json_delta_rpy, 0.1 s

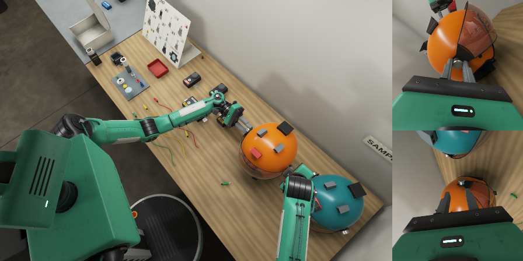R 722 -171 254, 41 34 -85, -85 -19 -49, 38. L 701 111 157, 21 -98 0, -50 -11 -86, 25. Base. Camera 367 -309 1205, 11 45 -89, 89 -44 -12

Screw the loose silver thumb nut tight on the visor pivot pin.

{"left": {"rotation": {"roll": 0.3, "pitch": -1.1, "yaw": 0.2}, "grip": 0.18}}
